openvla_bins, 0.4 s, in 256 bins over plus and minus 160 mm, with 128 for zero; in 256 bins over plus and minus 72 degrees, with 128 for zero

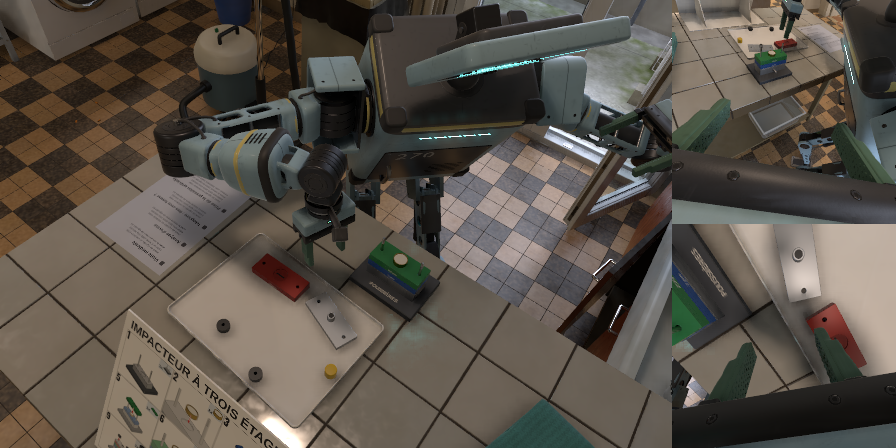R -22 55 1026, 0 70 71, -84 39 -38, 64. L 564 -147 1012, -90 39 18, -20 -75 62, 110. Base. Camera 950, 6 -62 -78

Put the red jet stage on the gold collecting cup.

69 148 152 137 107 111 148 128 128 128 128 128 128 255 128 128 128
